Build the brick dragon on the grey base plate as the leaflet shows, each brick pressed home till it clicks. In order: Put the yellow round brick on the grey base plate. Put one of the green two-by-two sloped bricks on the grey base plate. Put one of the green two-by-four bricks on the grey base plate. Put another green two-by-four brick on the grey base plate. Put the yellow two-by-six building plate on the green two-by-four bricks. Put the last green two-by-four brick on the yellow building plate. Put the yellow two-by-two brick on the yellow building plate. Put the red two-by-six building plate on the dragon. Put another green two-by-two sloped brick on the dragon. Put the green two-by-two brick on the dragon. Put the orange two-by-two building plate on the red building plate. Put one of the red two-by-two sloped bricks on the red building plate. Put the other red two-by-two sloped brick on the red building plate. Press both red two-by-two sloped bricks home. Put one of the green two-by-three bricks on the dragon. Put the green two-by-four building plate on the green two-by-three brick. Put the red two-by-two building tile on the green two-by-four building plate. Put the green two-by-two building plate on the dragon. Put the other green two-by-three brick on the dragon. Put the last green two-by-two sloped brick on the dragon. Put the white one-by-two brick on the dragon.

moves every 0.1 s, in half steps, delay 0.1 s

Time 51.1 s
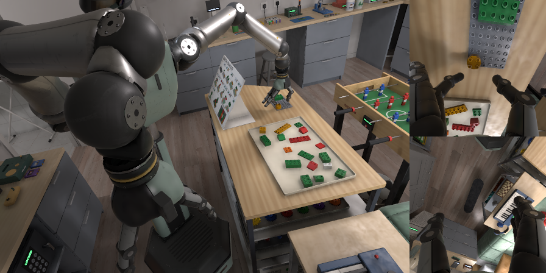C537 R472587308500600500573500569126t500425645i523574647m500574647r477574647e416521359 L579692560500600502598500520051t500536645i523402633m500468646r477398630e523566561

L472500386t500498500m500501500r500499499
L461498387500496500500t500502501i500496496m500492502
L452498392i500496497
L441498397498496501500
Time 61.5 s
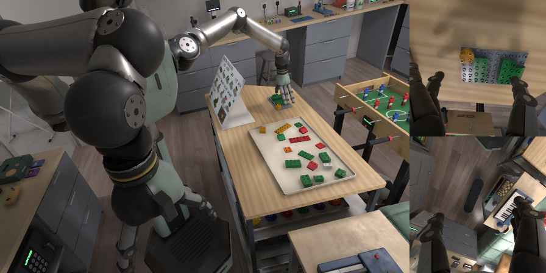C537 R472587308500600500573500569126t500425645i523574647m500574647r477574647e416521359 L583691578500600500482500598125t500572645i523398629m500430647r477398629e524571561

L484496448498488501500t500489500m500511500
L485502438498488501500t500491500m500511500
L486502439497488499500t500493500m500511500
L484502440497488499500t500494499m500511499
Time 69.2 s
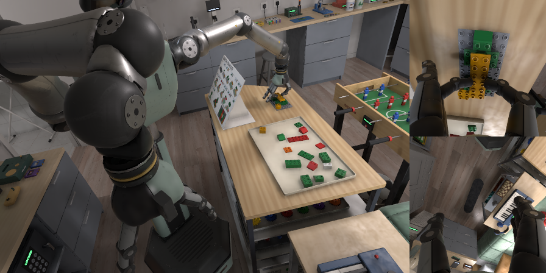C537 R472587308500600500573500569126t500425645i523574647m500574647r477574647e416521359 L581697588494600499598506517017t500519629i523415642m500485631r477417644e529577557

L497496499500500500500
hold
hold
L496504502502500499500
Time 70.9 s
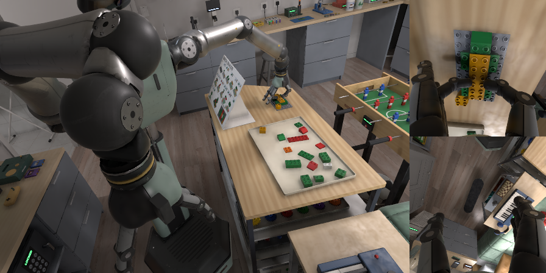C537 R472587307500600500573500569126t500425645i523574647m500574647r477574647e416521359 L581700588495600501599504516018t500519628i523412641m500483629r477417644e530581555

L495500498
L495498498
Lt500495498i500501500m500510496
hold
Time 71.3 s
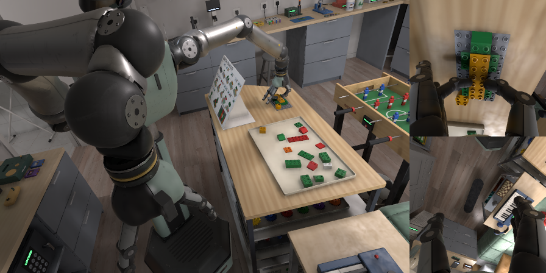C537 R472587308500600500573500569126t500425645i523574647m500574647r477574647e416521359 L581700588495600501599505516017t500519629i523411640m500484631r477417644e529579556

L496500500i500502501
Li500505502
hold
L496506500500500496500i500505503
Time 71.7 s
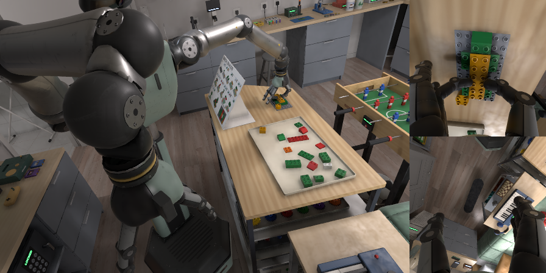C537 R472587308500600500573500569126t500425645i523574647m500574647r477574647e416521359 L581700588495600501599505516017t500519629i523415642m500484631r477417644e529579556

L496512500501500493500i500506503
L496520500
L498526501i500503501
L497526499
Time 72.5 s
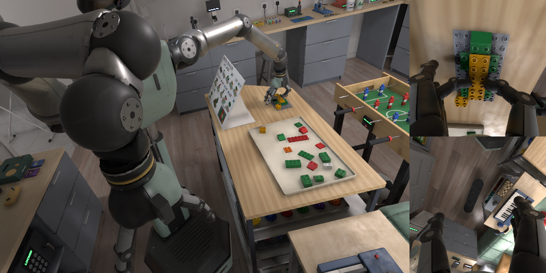C537 R472587307500600500573500569126t500425645i523574647m500574647r477574647e416521359 L581700588498600501599501516018t500519627i523422645m500483629r477417644e529578556

L496500500
hold
hold
L497500499t500496498i500501500m500507497r500495497
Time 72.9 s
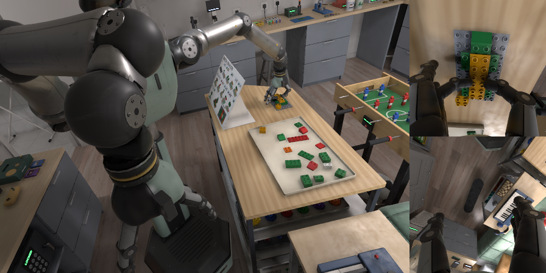C537 R472587308500600500573500569126t500425645i523574647m500574647r477574647e416521359 L581700588499600501599501516017t500519628i523421645m500484630r477417644e529577557

Lt500499499i500501500m500502499r500498499
Lt500501500i500499500m500499500r500500501
Li500499500
Lt500502500m500498500
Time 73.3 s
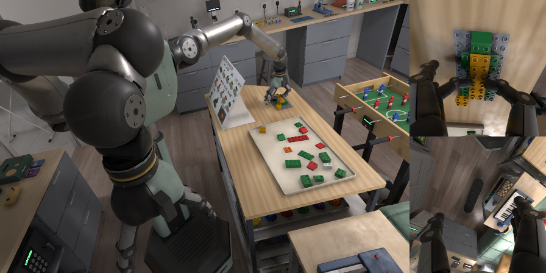C537 R472587308500600500573500569126t500425645i523574647m500574647r477574647e416521359 L581700588498600501599501516018t500519628i523422645m500484630r477416643e529577557

hold
Lt500504500i500495497m500495500r500495497
L497496499t500505501m500494501
L496490500t500505501m500494501
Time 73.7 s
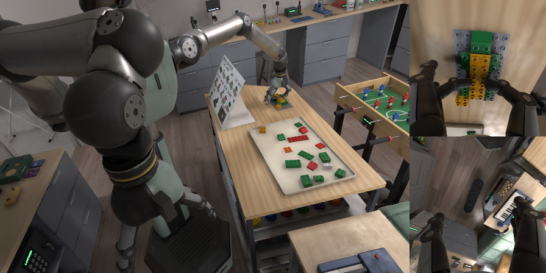C537 R472587308500600500573500569126t500425645i523574647m500574647r477574647e416521359 L581700588498600501599501516022t500521628i523419644m500482630r477416643e529577557

L496480502t500503501i500494497m500497501r500495497
L498472501t500500501i500488493m500499500r500490493
L497470499t500499500i500486491m500501500r500489492
L497480499i500488492
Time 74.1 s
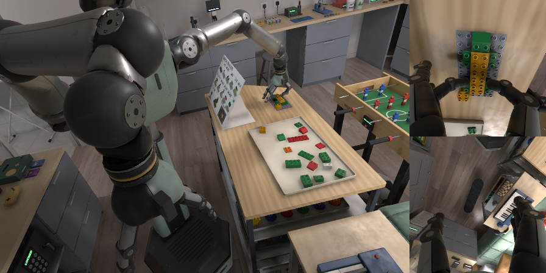C537 R472587308500600500573500569126t500425645i523574647m500574647r477574647e416521359 L581696588498600501599501516029t500524629i523410639m500478631r477408638e528574557

Lt500499500i500491493r500492494
hold
Li500497497r500496496
Li500497497
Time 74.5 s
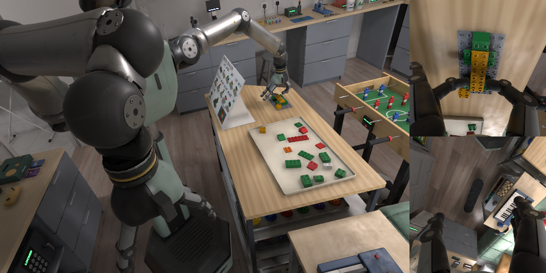C537 R472587308500600500573500569126t500425645i523574647m500574647r477574647e416521359 L581694588498600501599501516027t500523629i523401632m500478631r477400631e527572558

Lt500506507m500494506r500497497
Lt500521516m500478515r500498498
Lt500541517m500460516
Lt500543511m500455510
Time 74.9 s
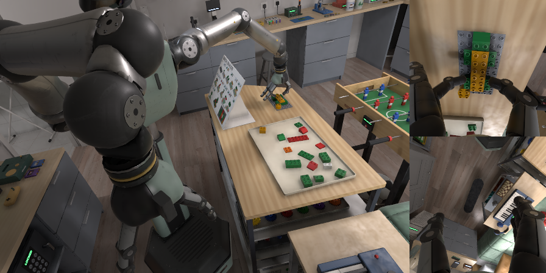C537 R472587308500600500573500569126t500425645i523574647m500574647r477574647e416521359 L581694588498600501599501516049t500533639i523401632m500466641r477401633e527572558

hold
Lt500517499m500483499r500498498
Lt500510498m500495499
Lr500495496
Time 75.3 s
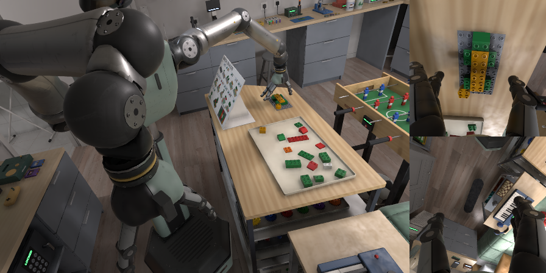C537 R472587308500600500573500569126t500425645i523574647m500574647r477574647e416521359 L581694588498600501599501516126t500572646i523401632m500426647r477403634e527572558

L496496497t500499499m500502500
L495486487500506500500t500493500m500505500e494492505
L493476470500514500500t500490500m500508500e489478508
L488480439500524500500t500490499m500510499e489470506
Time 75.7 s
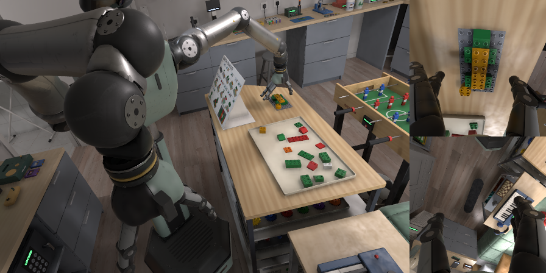C537 R472587308500600500573500569126t500425645i523574647m500574647r477574647e416521359 L581693586498600501599501513122t500570646i523401632m500430647r477399631e527571558

L485492411500534500500t500491499m500510499e491476505
L483498391500542500500t500493499m500510499e497480499
L484498384499546498500t500494500i500497497m500510500e499486498
L481500383498546501500t500495500m500511500e503496496
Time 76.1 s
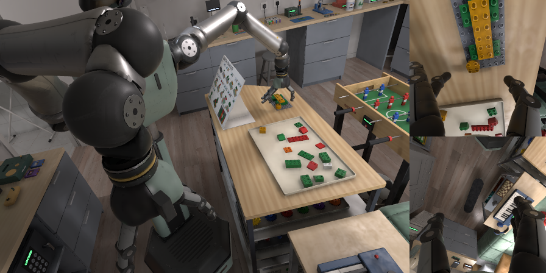C537 R472587308500600500573500569126t500425645i523574647m500574647r477574647e416521359 L578691566499600502599501486100t500560645i523401632m500442646r477399630e525565559

L483498382498546501500t500494500m500512500
L483498382500546500500t500493500m500512500
L483498382500546500500t500492499m500512500
L482498385498546501500t500492499m500512500
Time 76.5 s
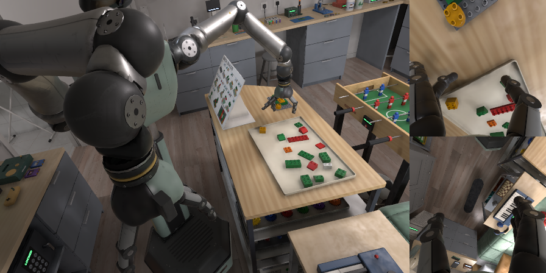C537 R472587308500600500573500569126t500425645i523574647m500574647r477574647e416521359 L575691540500600502588501452080t500554645i523401633m500456646r477399630e526565558

L482498380497546499500t500492500m500510500
L483498382499546498500t500491500m500505500
L482498380500546500500t500491500m500504500
L483498382498546501500t500491500
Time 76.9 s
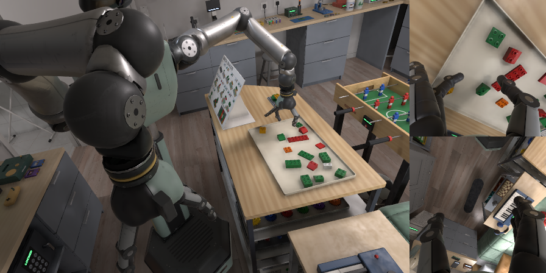C537 R472587308500600500573500569126t500425645i523574647m500574647r477574647e416521359 L572691510500600501563501422060t500544645i523401633m500466646r477399630e531575554

L483498382498546501500t500491500
L482500385500546500500t500497500m500506499
L484500384500546500500t500490498i500499499m500517496r500502501
L484498384500544500500t500498500i500496496m500499500r500499499
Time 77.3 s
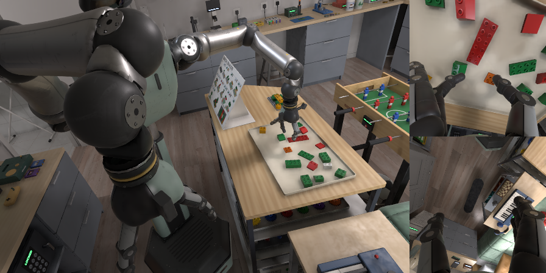C537 R472587308500600500573500569126t500425645i523574647m500574647r477574647e416521359 L569692484500600500531500405047t500537645i523402633m500473646r477399631e538592544

L482498385500544500500t500497500i500497498m500495501r500498498e534554419
L482498388500544500500i500497498e537530411
L485498399499540498500i500496496e534512414
L486512422500530500500r500496497e524512429
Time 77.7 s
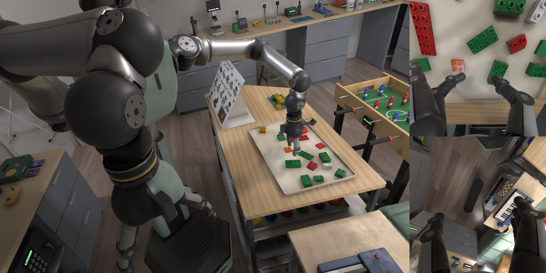C537 R472587308500600500573500569126t500425645i523574647m500574647r477574647e415521359 L566692463500600500503500400048t500534645i523400631m500469646r477400632e543599531

L491522448500520500500i500497497e515510447
L494516476i500498498r500498498
hold
L496498502
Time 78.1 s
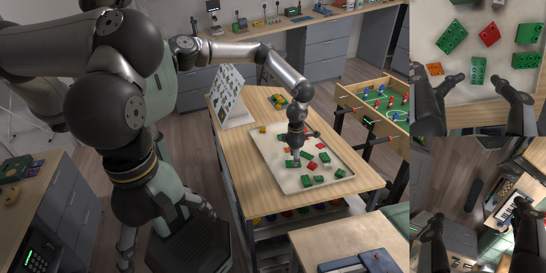C537 R472587308500600500573500569126t500425645i523574647m500574647r477574647e415521359 L565695453500600500490500401048t500534645i523402633m500468646r477397629e547601519

hold
L497498499500502500500i500497498
hold
L498504501t500497500i500495496m500503500
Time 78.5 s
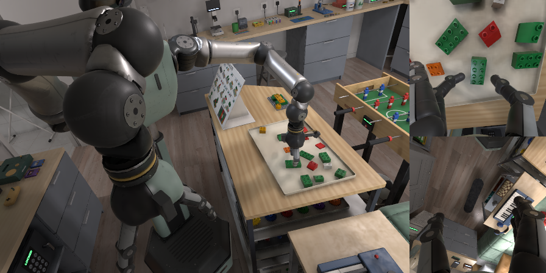C537 R472587308500600500573500569126t500425645i523574647m500574647r477574647e415521359 L565695453500600500489500401048t500534645i523401633m500468646r477397629e547601519

L498516501t500493500m500507500e503498492
L498524501t500490500m500510500e503498489
L497522499t500488500m500512500e502502490
L496516500t500498499m500504499
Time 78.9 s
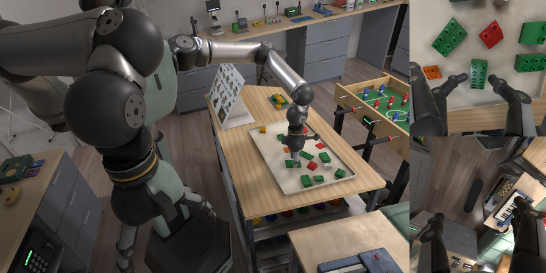C537 R472587308500600500573500569126t500425645i523574647m500574647r477574647e415521359 L565700453500600500489500401032t500526645i523399630m500477647r477397629e547600518

L496510500t500490497i500501501m500515495r500504503
L497506499t500482493i500504503m500527488r500506505
L497502499t500476491i500507506m500534484r500506505
Li500507506r500506505
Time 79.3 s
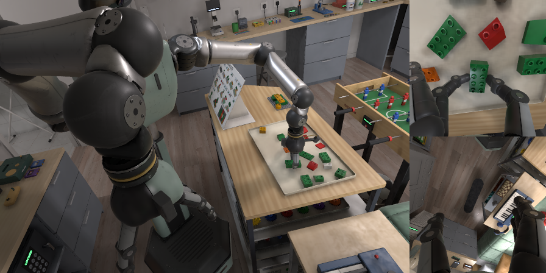C537 R472587308500600500573500569126t500425645i523574647m500574647r477574647e415521359 L565701453500600500489500401025t500523644i523402633m500480645r477402633e547601518

L498496501i500506505r500506505
L498484501i500506504r500507505
L496464502i500505503r500507504
L498454522499490498500r500507504
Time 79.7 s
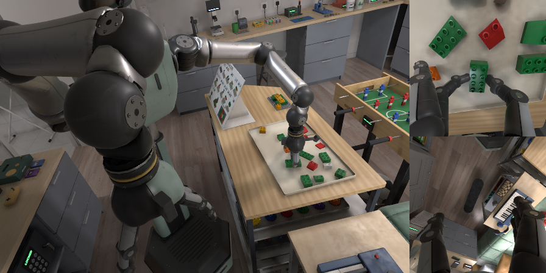C537 R472587308500600500573500569126t500425645i523574647m500574647r477574647e415521359 L565699453500600500489500401025t500522644i523409639m500480645r477408638e547601518

L504460559500478500500r500507504
L509472590500466500500i500497498r500507504
L510484610500458500500r500507504
L511492619500456500500
